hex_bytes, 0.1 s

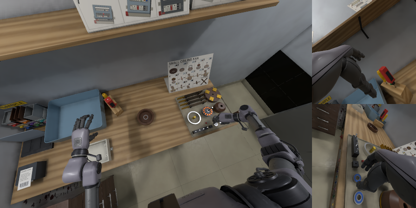R 522 863 209, 0 100 -3, -98 0 21, 43, tips 15 18 124, 23 76 125, 5 75 125, -11 40 66, -27 38 59. L -355 587 128, -10 71 70, 10 71 -70, 96, tips 15 12 123, 26 -105 124, 5 -106 125, -16 -106 122, -40 -102 103. Base. Head -18 66. Camera 915, 0 91 41, 100 0 0

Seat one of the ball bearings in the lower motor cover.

8017FB86D8008008008EF800800800800800800800800800800800800800800800800800800800800800000800800800800800800800800800800800800800800800800800800800800
